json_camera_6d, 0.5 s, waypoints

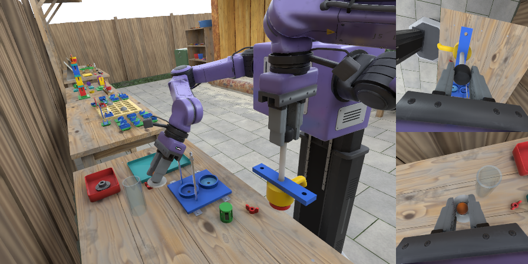R -127 126 659, -46 89 5, -50 -31 81, 26. L 168 6 436, 10 91 41, -86 28 -42, 31. Base. Camera 525, -10 -91 -41
{"right": {"position": [-0.127, 0.126, 0.659], "rotation": [-0.736, -0.348, -0.580, -0.496, -0.305, 0.813], "gripper": 0.026}, "left": {"position": [0.168, 0.006, 0.436], "rotation": [0.495, 0.316, -0.809, -0.864, 0.281, -0.418], "gripper": 0.031}, "base": [0.000, 0.000, 0.000]}

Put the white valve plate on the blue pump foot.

{"right": {"position": [-0.054, 0.095, 0.738], "rotation": [-0.716, -0.383, -0.583, -0.492, -0.315, 0.811], "gripper": 0.000}, "left": {"position": [0.168, 0.005, 0.436], "rotation": [0.495, 0.315, -0.810, -0.864, 0.280, -0.419], "gripper": 0.000}, "base": [0.000, 0.000, 0.000]}
